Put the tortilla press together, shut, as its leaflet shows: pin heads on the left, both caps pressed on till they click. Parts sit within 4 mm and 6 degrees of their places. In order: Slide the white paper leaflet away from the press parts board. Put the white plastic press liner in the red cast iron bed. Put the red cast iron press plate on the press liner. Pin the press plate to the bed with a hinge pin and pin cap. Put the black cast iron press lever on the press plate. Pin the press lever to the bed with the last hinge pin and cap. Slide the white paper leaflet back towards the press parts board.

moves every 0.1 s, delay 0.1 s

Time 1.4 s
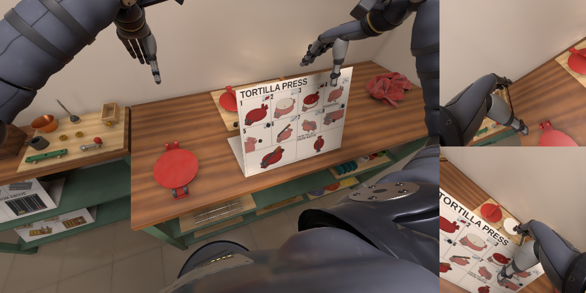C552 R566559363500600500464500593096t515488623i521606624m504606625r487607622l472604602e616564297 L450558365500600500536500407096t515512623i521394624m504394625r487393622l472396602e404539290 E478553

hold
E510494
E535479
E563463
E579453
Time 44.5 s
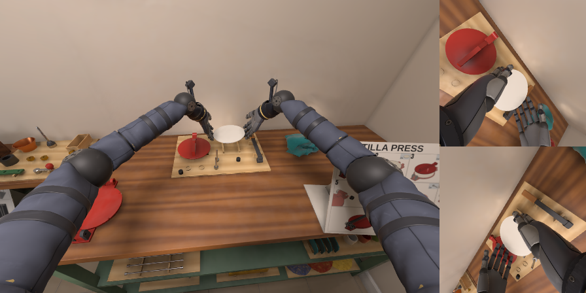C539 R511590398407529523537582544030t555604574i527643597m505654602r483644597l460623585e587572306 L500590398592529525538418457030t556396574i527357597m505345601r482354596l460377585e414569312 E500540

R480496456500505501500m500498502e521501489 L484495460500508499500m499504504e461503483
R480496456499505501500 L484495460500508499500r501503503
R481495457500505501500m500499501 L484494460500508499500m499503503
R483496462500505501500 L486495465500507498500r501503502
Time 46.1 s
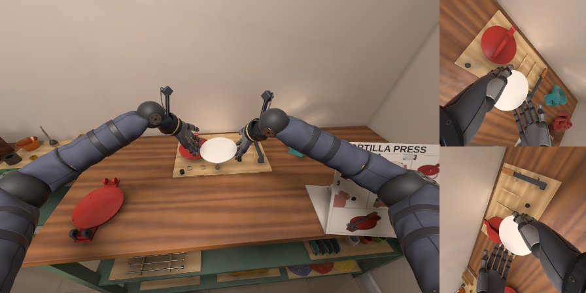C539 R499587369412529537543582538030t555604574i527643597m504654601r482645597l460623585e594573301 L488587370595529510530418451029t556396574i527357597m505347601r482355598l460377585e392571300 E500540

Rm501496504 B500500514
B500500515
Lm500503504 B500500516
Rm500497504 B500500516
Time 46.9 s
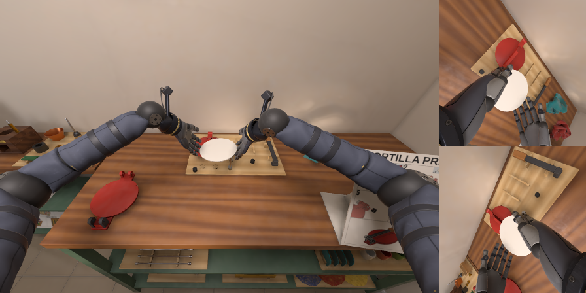C539 R499587369412529537543582538030t555604574i527643597m505653602r482645597l460623585e594573301 L488587370595529510530418451030t556396574i527357597m504346601r482355597l460377585e392571300 E500540

Rm499497503 Lm500503503 B500500512
Lm500502503 B500500509
B500500507
B500500505
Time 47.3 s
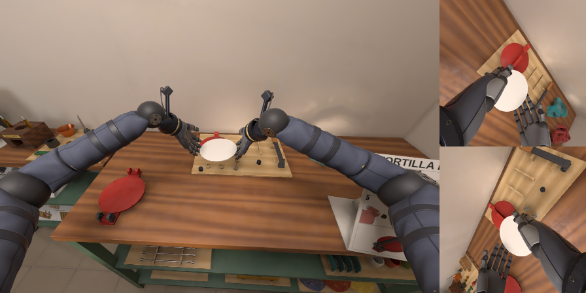C539 R499587369412529537543582538029t555604574i527643597m504653602r482645597l460623585e595573301 L488587370595529510530418451030t556396574i527357597m504346601r482355597l460377585e392571300 E500540

hold
B500500501
Rm500497503 B500500503
B500500506
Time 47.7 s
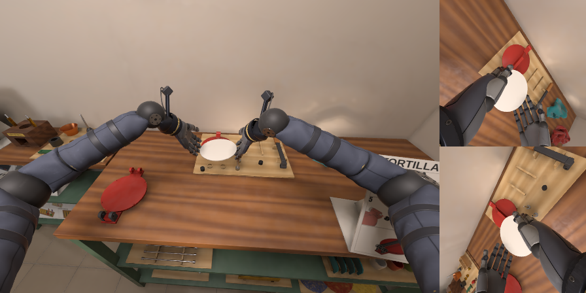C539 R499587369412529537543582538029t555604574i527643597m504653602r482645597l460623585e595573301 L488587370595529510530418451030t556396574i527357597m504346601r482355597l460377585e392571300 E500540

B500500509
B500500511
Rm500497504 Lm500503503 B500500513
B500500515
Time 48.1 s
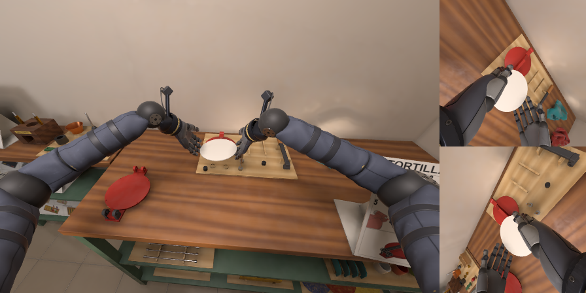C539 R499587369412529537543582538029t555604574i527643597m504653602r482645597l460623585e595573301 L488587370595529510530418451030t556396574i527357597m504346602r482355597l460377585e392571300 E500540

Rm500497504 Lm500503502 B500500516
B500500516
Lm499504503 B500500516
Rm500497503 Lm499504504 B500500516
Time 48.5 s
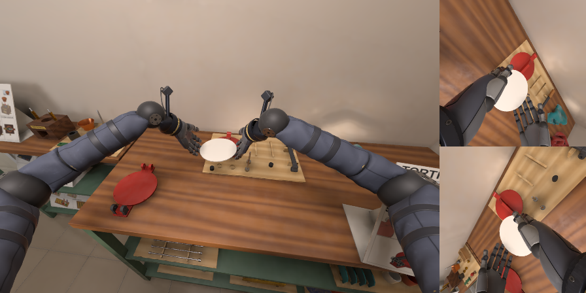C539 R499587369412529537543582538030t555604574i527643597m504653602r482645597l460623585e594573301 L488587370595529510530418451030t556396574i527357597m505346601r482355597l460377585e392571300 E500540

Lm499503502 B500500515
Lm500502502 B500500514
B500500512
Lm500500501 B500500510
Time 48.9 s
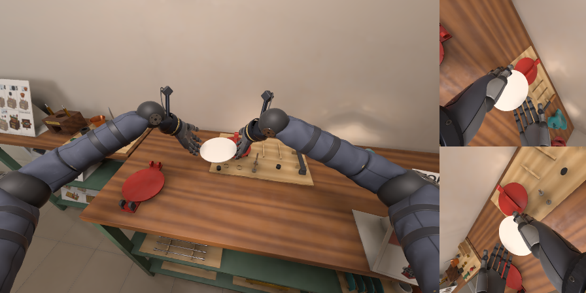C539 R499587369412529537543582538029t555604574i527643597m504653602r482645597l460623585e594573301 L488587370595529510530418451029t556396574i527357597m504347601r482355597l460377585e392571300 E500540

B500500508
Rm500498503 Lm499502503 B500500506
R499500500500500501500 Lm499503504
Lm499505505 B500500501
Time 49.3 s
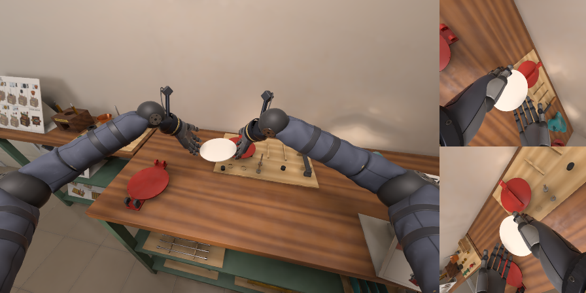C539 R499587369412529537543582538030t555604574i527643597m505654602r482645597l460623585e595573301 L488587370595529510530418451030t556396574i527357597m504346600r482355597l460377585e392571300 E500540

Rm500498502 Lm500505506 B500500503
Rm500499502 Lr500502502 B500500505
Lm500505506 B500500508
Rm500497504 Lm500504504 B500500511
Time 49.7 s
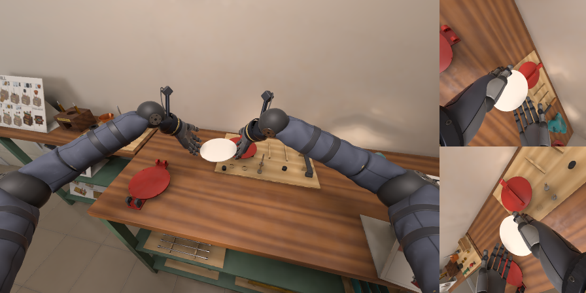C539 R499587369412529537543582538031t555604574i527643597m505655600r482645597l460623585e594573301 L488587370595529510530418451029t556396574i527357597m504347602r482356598l460377585e392571300 E500540

Rm500497504 B500500513
Rm500496504 B500500514
Rm500496505 Lr501500500 B500500515
B500500516
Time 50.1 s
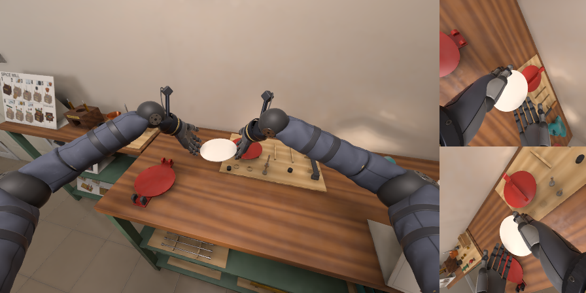C539 R499587369412529537543582538030t555604574i527643597m505655600r482645597l460623585e594573301 L488587370595529510530418451029t556396574i527357597m504347602r482356598l460377585e392571300 E500540

Rm499495505 Lm500504504 B500500516
Rm499496504 B500500516
Lm500504505 B500500516
Rm500495505 Lm500503504 B500500515
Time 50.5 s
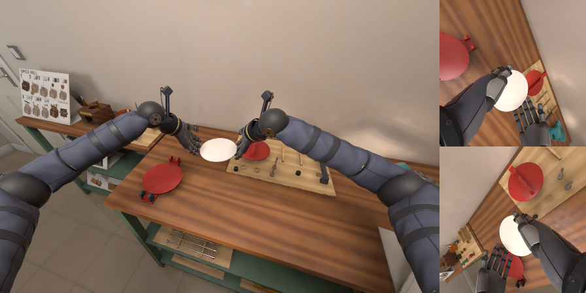C539 R499587369412529537543582538030t555604574i527643597m504654601r482645597l460623585e595573301 L488587370595529510530418451029t556396574i527357597m505347602r483356598l460377585e392571300 E500540

Lm499504505r500500499 B500500513
Lm499503504 B500500510
Rm500495505 Lr500500501 B500500508
Rm500496504 Lm500503503r500499499 B500500506
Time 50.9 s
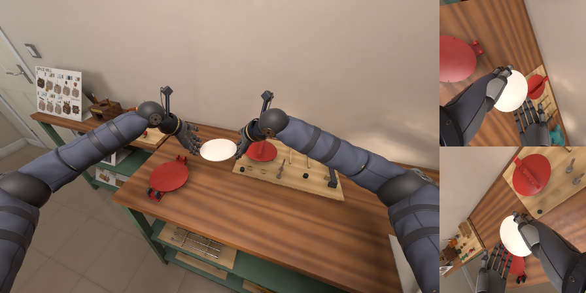C539 R499587369412529537543582538029t555604574i527643597m504652602r482645597l460623585e595573301 L488587370595529510530418451030t556396574i527357597m504346602r483356597l460377585e392571300 E500540

Lm500505506r500500501 B500500504
Lm500505505
Rm500498503 Lm500504504 B500500502
Lm500508508r500501501 B500500504
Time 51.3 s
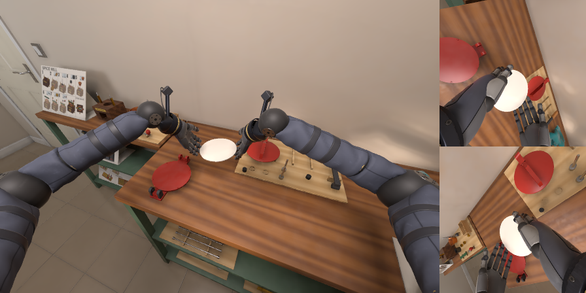C539 R499587369412529537543582538029t555604574i527643597m504652603r482645597l460623585e595573301 L488587370595529510530418451029t556396574i527357597m504347603r483354597l460377585e392571300 E500540

L502499499m500502502 B500500507
B500500510
Lm500500499 B500500512
Lm500501499 B500500513
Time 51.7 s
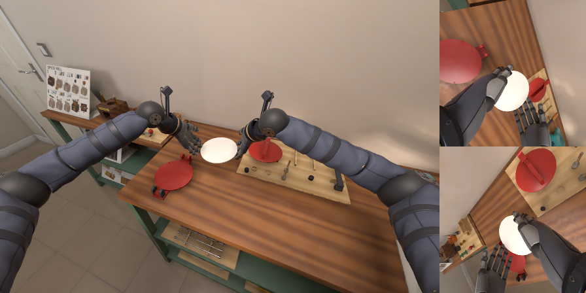C539 R499587369412529537543582538030t555604574i527643597m504654601r482645597l460623585e594572301 L488587370595529510530418451028t556396574i527357597m504349605r483355598l460377585e392571300 E500540

Rm500495506 B500500515
Lm500502500 B500500516
B500500516
Lm499503502 B500500516
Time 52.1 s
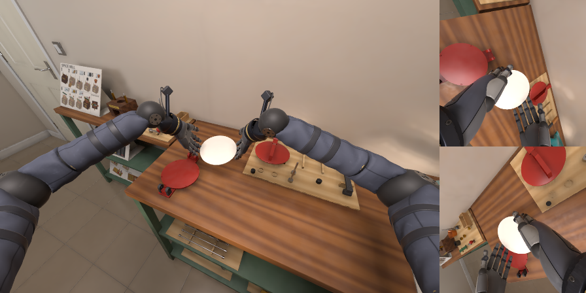C539 R499587369412529537543582538029t555604574i527643597m505653603r482645597l460623585e594573301 L488587370595529510530418451030t556396574i527357597m505347601r482354596l460377585e391571300 E500540

Rm499497504 Lm499504504 B500500516
Rm499497503 Lm499504504r500502502 B500500515
Rm499497503 Lm499503503r500502503 B500500514
Lm500503504r501503503 B500500513
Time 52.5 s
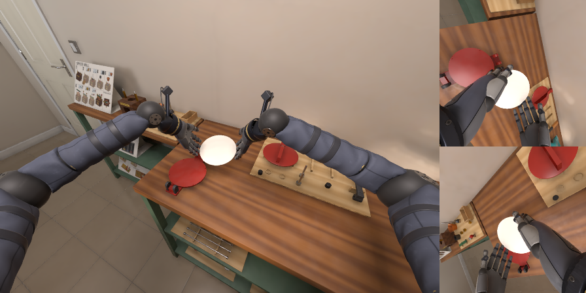C539 R499587369412529537543582538030t555604574i527643597m504653603r482645597l460623585e594573301 L488587370595529510530418451030t556396574i527357597m504346600r482354595l460377585e392571300 E500540

R498500500 B500500511
Lr501504504 B500500508
Lm500504505r501504505 B500500505
Rm499499500 Lm499505506r501503504
